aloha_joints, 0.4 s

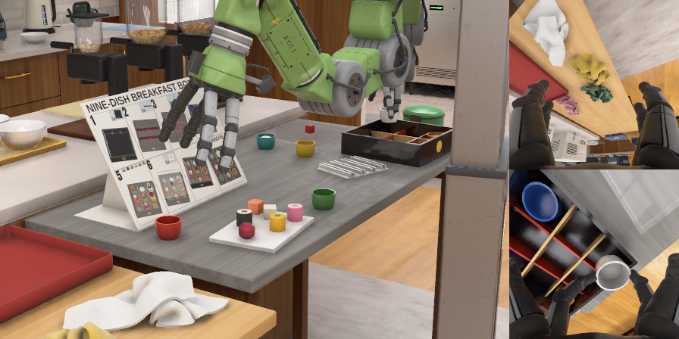R joints 78 26 12 69 132 133 117, 193 -702 100, 1 -4 -100, 45 -89 4, 126, tips 18 -101 129, 18 104 128, -18 62 148, -18 -3 143. L joints 74 -10 79 66 127 154 2, 254 632 323, 27 26 -93, -69 72 0, 126, tips 18 74 147, 18 -74 147, -18 -74 147, -18 74 147. Torso joints 793. Base. Camera -207 1739 642, 30 -91 -28, -95 -31 0
[1.294, -0.166, 1.371, 1.146, 2.223, 2.679, 0.037, 1.00, 0.018, 0.074, 0.147, 0.018, -0.074, 0.147, -0.018, -0.074, 0.147, -0.018, 0.074, 0.147, 1.355, 0.450, 0.209, 1.209, 2.299, 2.313, 2.042, 1.00, 0.018, -0.101, 0.129, 0.018, 0.104, 0.128, -0.018, 0.062, 0.148, -0.018, -0.003, 0.143, 0.793, 0.000, 0.000, 0.000]

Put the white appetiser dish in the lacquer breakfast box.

[1.295, -0.165, 1.371, 1.145, 2.223, 2.679, 0.037, 1.00, 0.018, 0.074, 0.147, 0.018, -0.074, 0.147, -0.018, -0.074, 0.147, -0.018, 0.074, 0.147, 1.356, 0.474, 0.106, 1.154, 2.436, 2.093, 2.176, 1.00, 0.018, -0.101, 0.129, 0.018, 0.104, 0.128, -0.018, 0.056, 0.149, -0.018, 0.003, 0.140, 0.793, 0.000, 0.000, 0.000]
